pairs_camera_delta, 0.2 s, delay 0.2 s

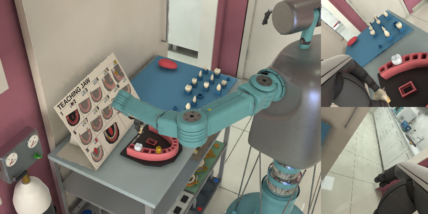R 540 -383 1859, -1 78 63, -51 -54 67, 96, tips 15 -12 123, 21 106 124, 4 106 125. L -80 73 1521, 0 77 64, -31 60 -73, 11, tips 15 -28 125, 15 -63 126, 7 -45 65. Base. Camera 1133, 1 -78 -63

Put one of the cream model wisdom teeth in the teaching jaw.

R: position x=+0 y=+0 z=+0 | L: position x=-31 y=+27 z=-26 rotation rx=-0.5 ry=+7.3 rz=+6.4 grip=-11 thumb thumb_x=+1 thumb_y=-8 thumb_z=-2 index index_x=+1 index_y=+8 index_z=-2 middle middle_x=+0 middle_y=+1 middle_z=+1 | base forward=+0 left=+0 turn_left=+0.0
